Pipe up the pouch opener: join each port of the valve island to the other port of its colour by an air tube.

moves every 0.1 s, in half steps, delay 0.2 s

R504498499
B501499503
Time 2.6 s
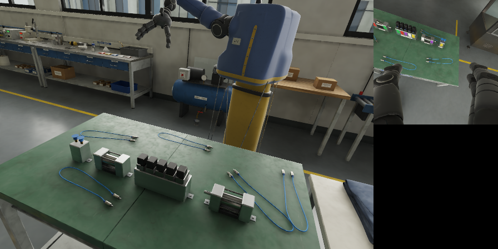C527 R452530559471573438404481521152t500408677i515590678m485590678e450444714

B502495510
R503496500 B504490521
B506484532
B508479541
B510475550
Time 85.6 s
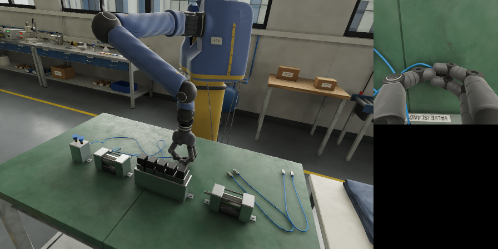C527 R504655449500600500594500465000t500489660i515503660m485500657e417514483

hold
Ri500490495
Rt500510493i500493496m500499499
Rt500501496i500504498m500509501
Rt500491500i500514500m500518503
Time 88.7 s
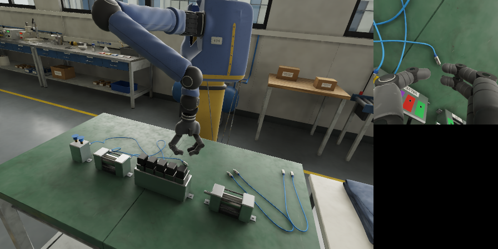C527 R507640445500600500596500529022t500478659i515522660m485521660e419502481

R497534518506466492500
R497542521506454489500
R494550521505452488500
R495550515502456487500e493526504
R498542510501474492500
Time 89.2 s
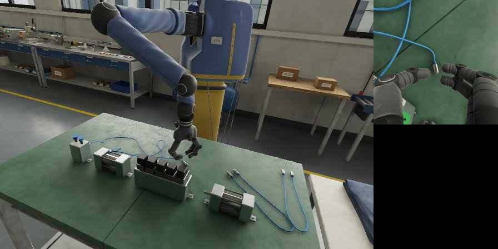C527 R506651449507600507579490561022t500478659i515522660m485521660e417507483

R502528506500490497500
R503516503
R501508501
hold
hold
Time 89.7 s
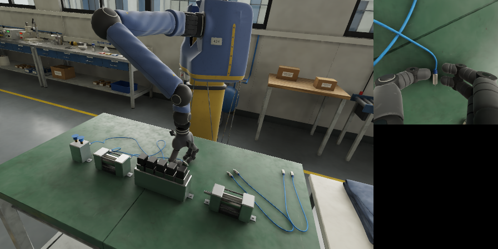C527 R506657450509599508573488567021t500478657i515522660m485521660e417510483

Rt500504502i500495500m500496500
Rm500495500
Ri500495500m500495500
Rt500503501i500495500m500495500
Ri500495500m500495500
Rt500503501i500495500m500495500
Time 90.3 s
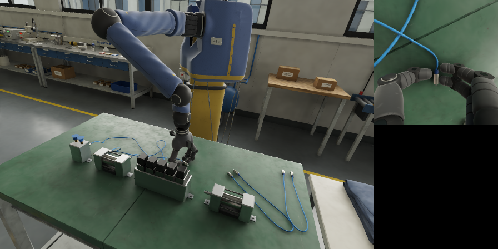C527 R505657450508599508573489567012t500482658i515516660m485516660e417510483

Rt500503501i500495500m500501500
Rt500498501i500495500
Rt500498500i500495499
Ri500494499
Ri500494500
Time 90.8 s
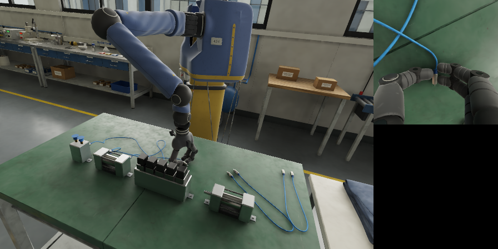C527 R506657450509599508573488567007t500483658i515510661m485515660e417510483

Ri500495500
Rt500504499i500497498m500496498
Rt500513494i500491493m500488494
Rt500521488i500485488m500481489
Rt500522487i500483488m500481489
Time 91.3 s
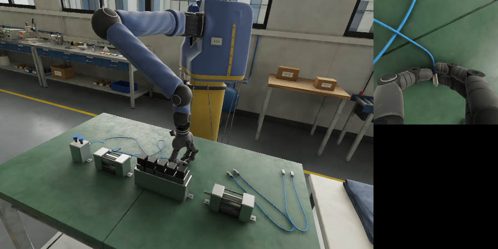C527 R506657450509599508573488567006t500482657i515505660m485515660e418511483

Rt500522486i500483488m500480489
R503496503i500482488
R503490503
R501480501
R501470501500504500500t500522485i500481487m500480489
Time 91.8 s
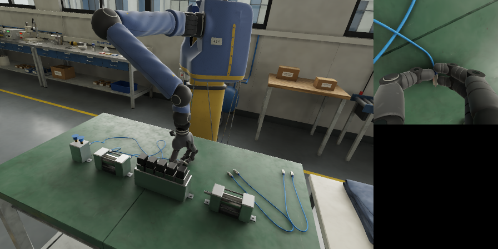C527 R506657450509599508573488567001t500486657i515505659m485513659e417510483

R497454497501516504500
R493444493502532511500
R490448485502554520500
R486458478500572527500e534478475
R480470472497582530500
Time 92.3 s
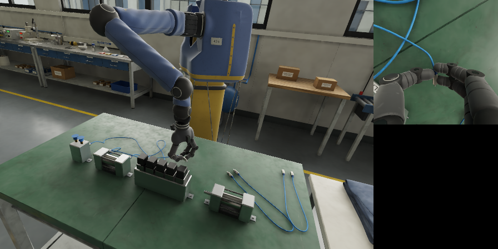C527 R504647448505600507584492553000t500486657i515505660m485513660e417506483

R479480468492582531500
R478496466490578528500e546504470
R481504463487570525500
R482512465490550519500
R488516471494530511500
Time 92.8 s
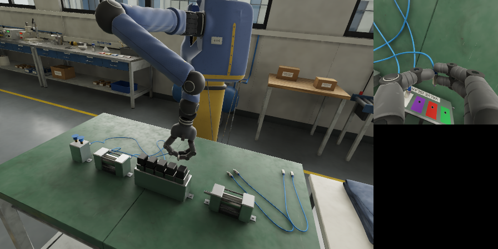C527 R498642439485599504598515485000t500486657i515504660m485513660e427504477

R494512484497514505500
hold
Rt500522486i500482488m500481489
Rt500519489i500484490m500483491
Rt500517490i500486491m500485492
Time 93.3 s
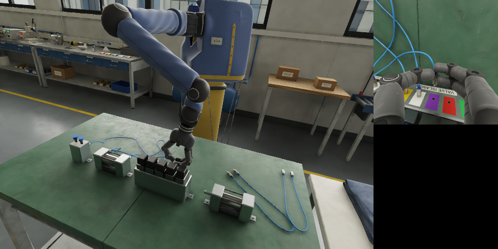C527 R495645434479598504592521466000t500486657i515505660m485513660e431506474

R500498497i500485491
R495498488500502500500
R491498481501504499500
R489500472504508499500
R488502471506508498500
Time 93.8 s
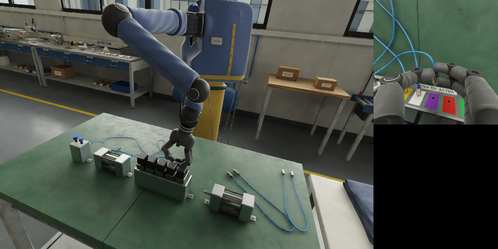C527 R495645432479598504591521465000t500486658i515505661m485513660e431506474

R489500472
R490498477500502500500
R493496483e509500495
R494496487500500500500e509500492
R497496487e509502492
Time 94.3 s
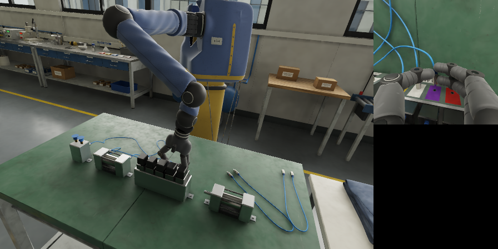C527 R492646425481598508590521461000t500486658i515505661m485513660e433507473

R497498487
R494498484t500519487i500483488m500482490
R494498481t500521485i500481486m500481489
R491498478t500523484i500479485m500479488
R491498478
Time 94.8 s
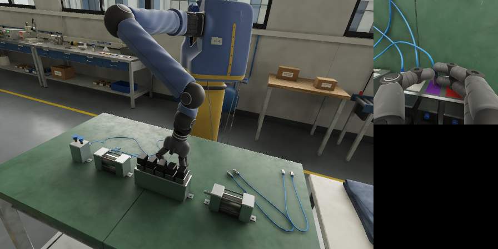C527 R491646422481598509590521462000t500486658i515505661m485513660e434507473

Rt500524483
R495498483
R498498489
R499498493
hold
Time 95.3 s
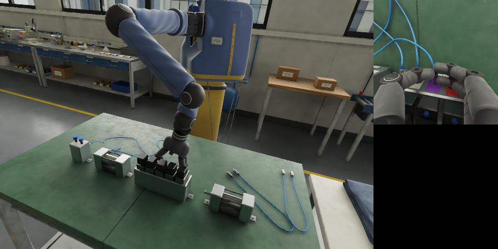C527 R490646421480598507591521464000t500486658i515504661m485512660e434507473

hold
R500496497t500522485i500482487m500481489
R503496500t500511492i500494493m500491494
Rt500498498i500510497m500503498
Rt500492500i500516499m500509500
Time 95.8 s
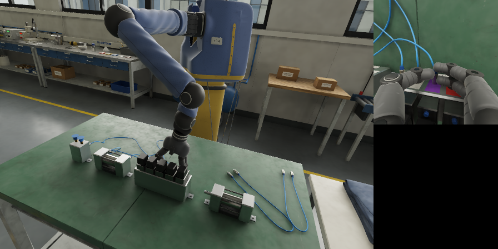C527 R490646421480598507591521464000t500486658i515504661m485512660e434507473

Rt500491501i500516499m500510500
R501494499t500491502m500510501
R503486500t500497501i500504501m500508501
R505478503m500506501
R512462519m500504501
